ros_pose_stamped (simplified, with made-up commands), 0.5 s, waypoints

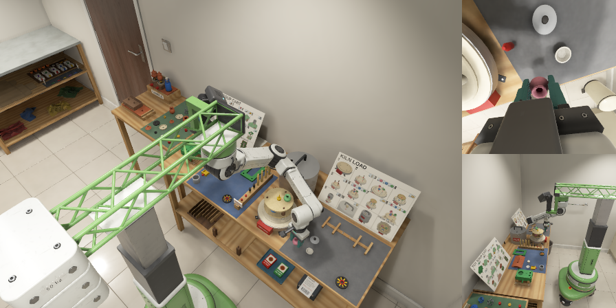R 485 -325 868, 0 0 -100, -20 -98 0, 37. Base. Camera -303 -682 2305, 51 49 -71, 67 -74 -4
pose: {position: {x: 0.4849, y: -0.3253, z: 0.8675}, orientation: {x: 0.995, y: -0.098, z: 0.002, w: 0.002}}
gripper: {position: 0.0366}
base: {forward: 0.0000, left: 0.0000, turn_left: 0.000}

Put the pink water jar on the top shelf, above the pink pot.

pose: {position: {x: 0.4891, y: -0.2710, z: 0.9714}, orientation: {x: 1.000, y: 0.024, z: 0.001, w: 0.003}}
gripper: {position: 0.0317}
